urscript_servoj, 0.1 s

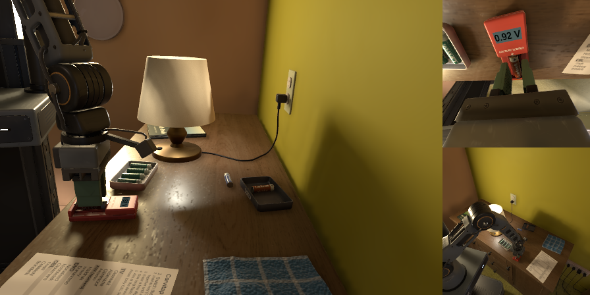R joints -46 45 109 0 26 -34, 359 306 39, 0 0 -100, 98 -18 0, 21. Torso joints 455. Camera 851 362 299, -88 33 -34, 33 94 5
servoj([-0.7972, 0.7887, 1.8962, 0.0040, 0.4578, -0.5981])
rq_move(197)
set_torso([0.455])

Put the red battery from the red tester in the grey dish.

servoj([-0.7977, 0.8114, 1.8937, 0.0022, 0.4293, -0.5960])
